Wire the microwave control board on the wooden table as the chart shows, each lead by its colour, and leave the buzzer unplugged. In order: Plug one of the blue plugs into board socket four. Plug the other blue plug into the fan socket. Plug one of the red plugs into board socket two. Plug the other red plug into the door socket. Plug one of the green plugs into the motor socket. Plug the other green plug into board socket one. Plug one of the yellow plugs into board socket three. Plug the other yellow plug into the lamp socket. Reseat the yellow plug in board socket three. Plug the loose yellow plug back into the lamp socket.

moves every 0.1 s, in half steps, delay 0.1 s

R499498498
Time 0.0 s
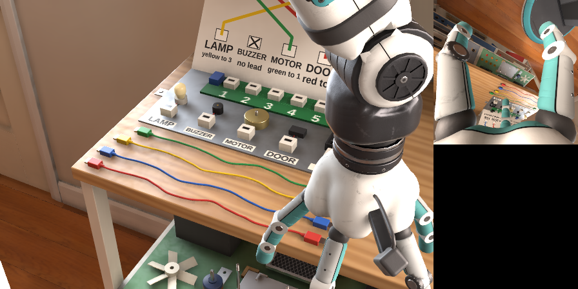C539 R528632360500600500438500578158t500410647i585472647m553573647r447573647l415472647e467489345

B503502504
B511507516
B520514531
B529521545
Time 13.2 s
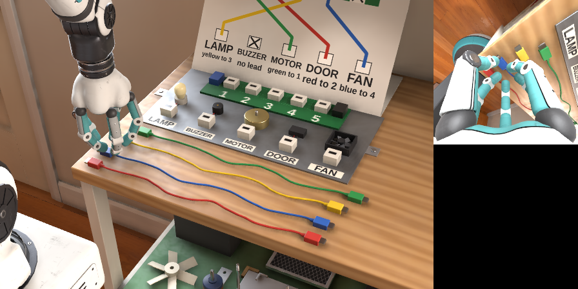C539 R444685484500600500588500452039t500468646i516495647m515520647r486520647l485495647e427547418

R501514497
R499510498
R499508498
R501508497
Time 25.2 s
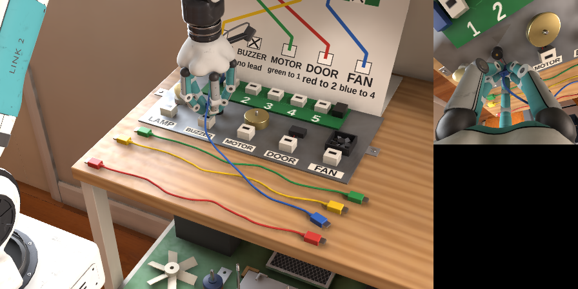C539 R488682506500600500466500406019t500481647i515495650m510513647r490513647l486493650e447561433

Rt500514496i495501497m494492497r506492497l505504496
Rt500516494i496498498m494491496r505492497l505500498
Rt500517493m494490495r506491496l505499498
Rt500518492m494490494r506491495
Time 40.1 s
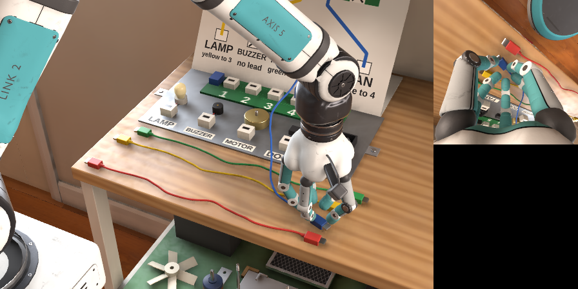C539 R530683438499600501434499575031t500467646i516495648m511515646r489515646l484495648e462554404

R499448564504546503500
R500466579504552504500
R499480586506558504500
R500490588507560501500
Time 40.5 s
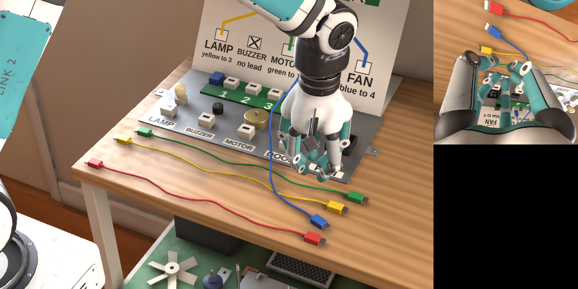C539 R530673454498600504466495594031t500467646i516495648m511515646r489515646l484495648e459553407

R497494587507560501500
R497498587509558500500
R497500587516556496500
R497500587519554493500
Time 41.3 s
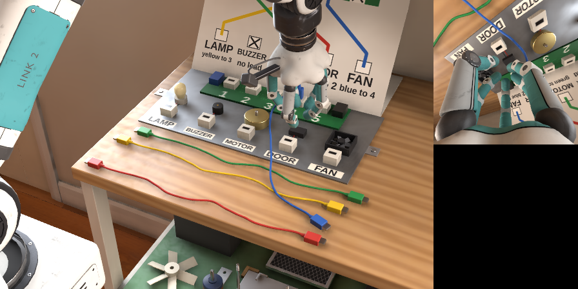C539 R529675491507599513542486589031t500467646i516495648m511515646r489515646l484495648e461560422

R499520507
hold
hold
hold
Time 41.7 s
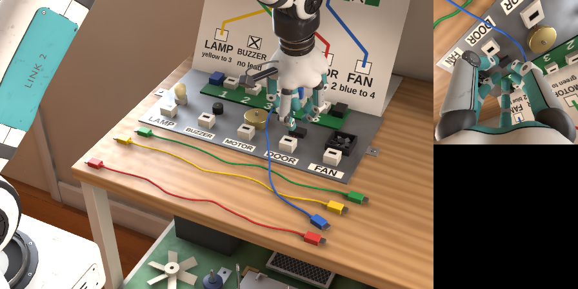C539 R529679493506599512547486587031t500467646i516495648m511515646r489515646l484495648e463563425

Rt500487500m499498500r502498500
Rt500476502
Rt500474502
Rt500474500
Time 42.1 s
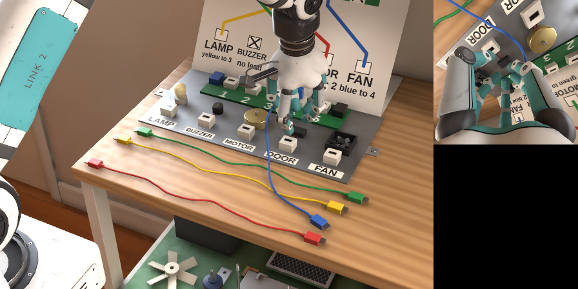C539 R529679493506599512547486587039t500451648i516495648m510513646r490514646l484495648e463563425

Rt500480498
hold
hold
hold
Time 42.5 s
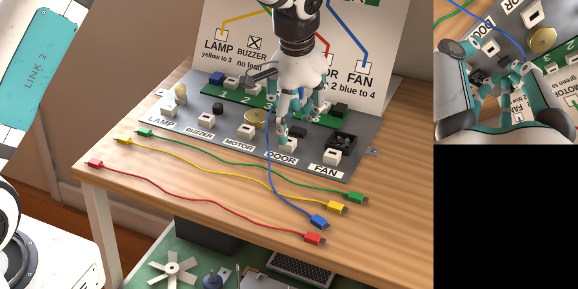C539 R529679493506599512547486587054t500428647i516495648m510513646r491513646l484495648e463563425

hold
Rt500527500i500500499m504506500r496506500l501500499
Rt500525501
Rt500523501m504506501r495506501
Rt500518500m502504501r497503501
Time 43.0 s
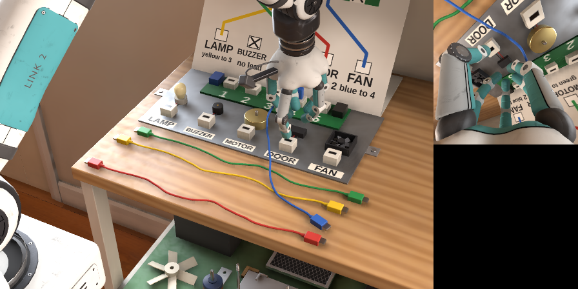C539 R529679493506599512547486587046t500449647i515496647m513517646r488517646l485495647e463563425

Rt500516499
hold
hold
Rt500502500
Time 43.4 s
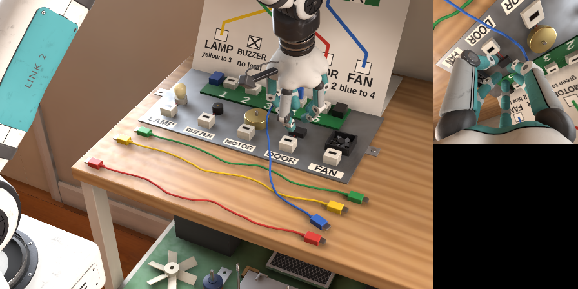C539 R529679493506599512547486587039t500466647i516495647m514520647r486519647l485495647e463563425

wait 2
R498474496510500493500
R498452492521496487500
R499438471517480489500
R501442448504466494500
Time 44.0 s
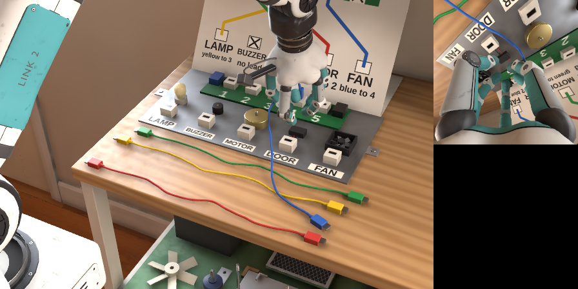C539 R529674493511597520545477586038t500467647i516495647m514520647r486519647l485495647e459558421

R503460427486452503500
R502478411471444510500
R504490406472440507500
R501496405481436503500
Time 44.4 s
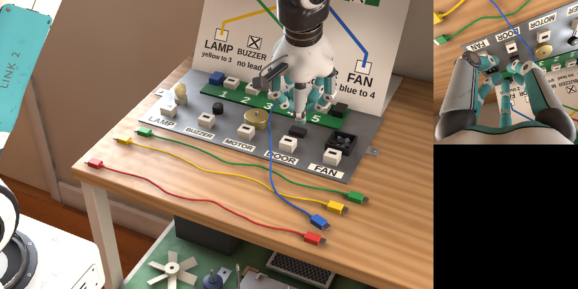C539 R530665478504599515514485598038t500467647i516495647m514520647r486519647l485495647e457554413

R500500403487436502500
R501500405491438500500
R500506406492438497500
R498512407494442496500
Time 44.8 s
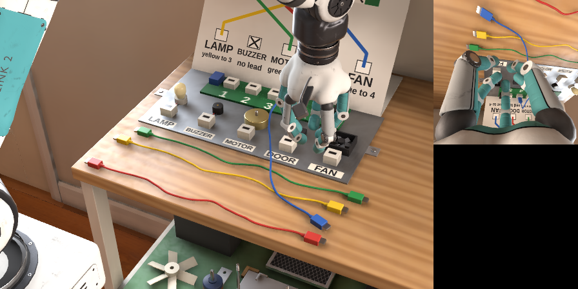C539 R530665457498600505466495594038t500467647i516495647m514520647r486519647l485495647e456551406

R500522420495452498500
R501530439496462497500
R499538462496474497500
R499536480497484499500
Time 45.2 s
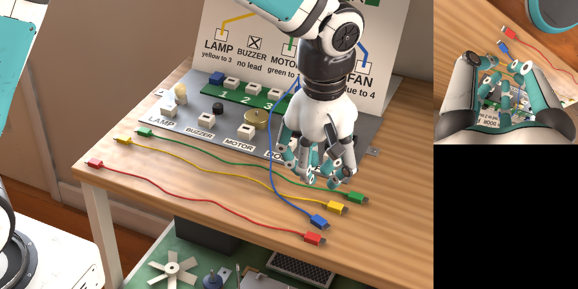C539 R530670439499600502434498575038t500467647i516495647m514520647r486519647l485495647e456549401

R499520494499492498500
hold
R497498499
R499498498500500500500
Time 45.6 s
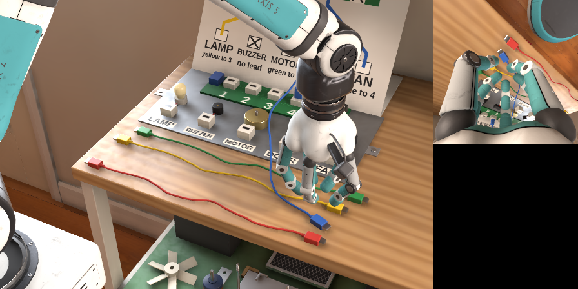C539 R531675437500600500428500570038t500467647i516495647m514520647r486519647l485495647e457550401

hold
R498502501500502500500
R497526504500510500500
R496548504500518500500
R496548504500514500500
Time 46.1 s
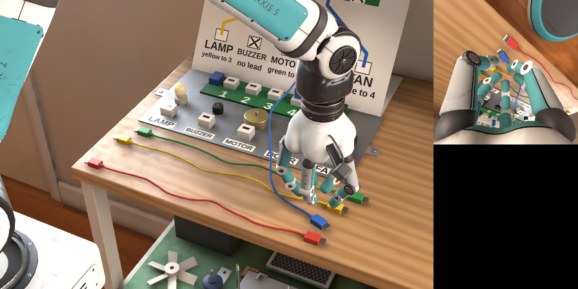C539 R530677437500600500430500572038t500467647i516495647m514520647r486519647l485495647e459551402

R498538501
R499526498
R498518496
R499512498
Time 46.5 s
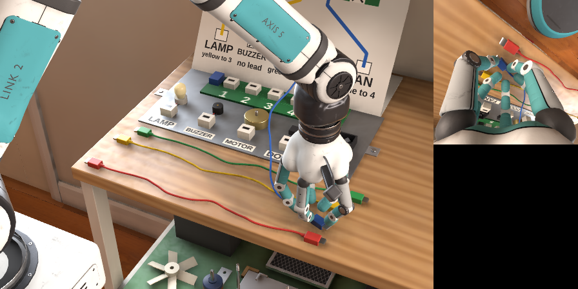C539 R530686438500600500435500576038t500467647i516495647m514520647r486519647l485495647e463554405

R499510498
R499508498
R499508498t500501500i499499499
Rt500502500
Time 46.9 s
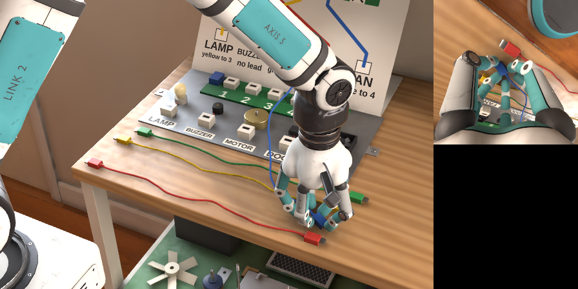C539 R530689438500600500435500576038t500467647i516495647m514520647r486519647l485495647e464555405

Rt500503499
Rt500504499
hold
Rt500503499i497501501m499498500r501499500l502500500
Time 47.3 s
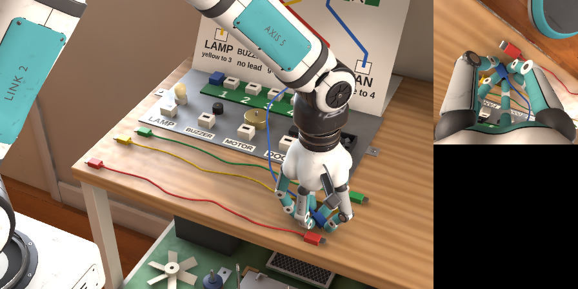C539 R530689438500600500435500576037t500468646i515495646m514520647r486519647l485495647e465555406

Rt500501499i496501500m498496500r503497500l504500500
Rt500499500
Rt500498500m498496500r503497500
Rt500496502i496501500m498497500r502497500l504500500
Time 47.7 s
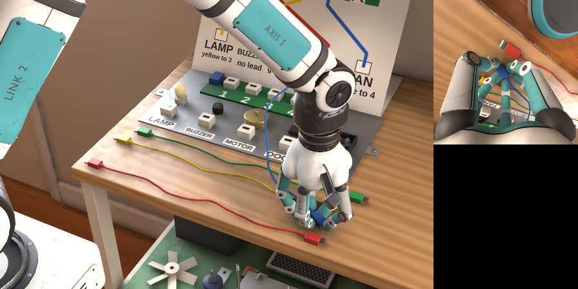C539 R530689438500600500435500576032t500469646i515495648m512517647r488517647l486495648e465555406

Rl504500500
Rt500499501
Rl505500499
Rm500500499l504500499
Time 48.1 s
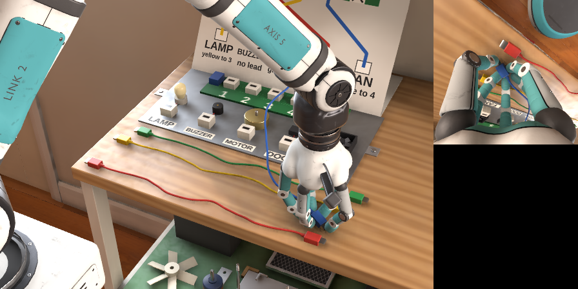C539 R530689438500600500435500576030t500467647i514496649m511514647r490515647l486496649e465555405

hold
Rm500501500
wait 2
R497480499501506502500
R497456504501512502500
R500436522503524501500
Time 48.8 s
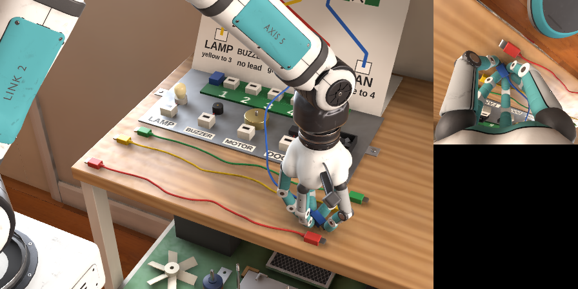C539 R530687438500600500436500577030t500467647i515496649m511515647r490514647l486495649e464555405

R499434543504536503500
R499448564504544503500
R499464577505548502500
R498480584506552504500
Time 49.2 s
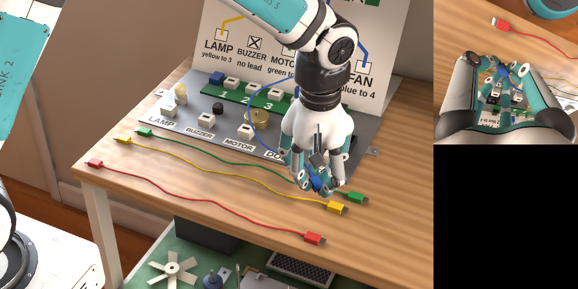C539 R530675447499600503458497591030t500467647i515496649m511515647r490514647l486495649e459552405

R499488586508554503500
R500494588507556501500
R499498586508556498500
R497500587515554495500
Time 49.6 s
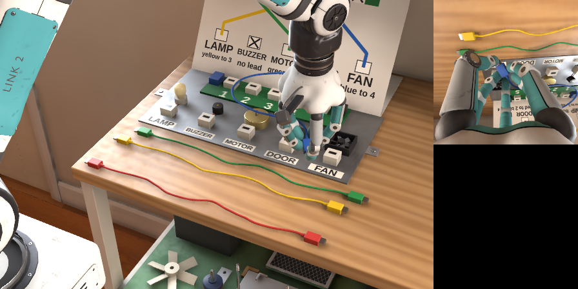C539 R530672467500600507498493600030t500467647i515496649m511515647r490514647l486495649e460555412

R498500584520550495500
R500506579510542497500
R499518570499536503500
R499528547497526504500
